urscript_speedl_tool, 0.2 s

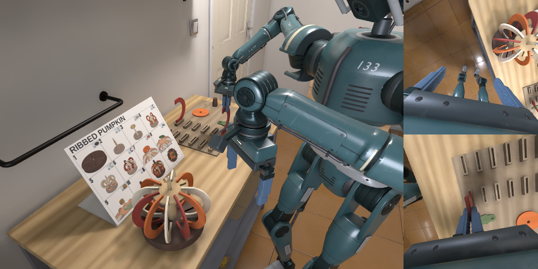R 108 567 1096, -7 99 -13, -88 0 47, 6. L 92 393 424, 0 100 0, -41 0 91, 110. Base. Camera 719, 0 54 84, 100 1 0

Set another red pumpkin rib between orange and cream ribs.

speedl(in_tool([0.045, -0.016, -0.106, 0.00, 0.02, -0.33]), a=5) # right
rq_move(255) # right
speedl(in_tool([0.000, 0.000, 0.000, 0.00, 0.00, 0.00]), a=5) # left
rq_move(0) # left
set_base([0.000, 0.000, 0.00])
